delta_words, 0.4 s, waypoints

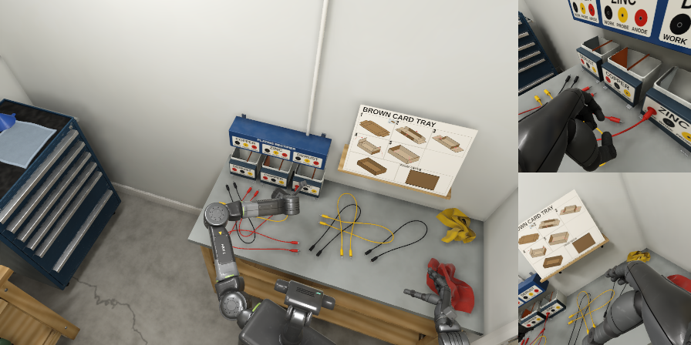R 517 1228 452, -53 42 73, 81 0 58, 96, tips 15 -12 123, 21 106 124, 4 106 125, -13 107 122, -28 104 102. L 112 1482 939, 34 89 32, 74 -4 -67, 9, tips 17 -30 107, 18 -65 108, 7 -43 74, -10 -40 66, -22 -40 59. Base. Camera 1602, -1 81 59, 100 1 0

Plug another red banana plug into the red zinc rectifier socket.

R right 0 tipaway 0t500500500 L left 16 down 26 away 25 tipaway 2 cw 27 open 1t500500500i500500500m500500500r500500500l500500499 B500500500
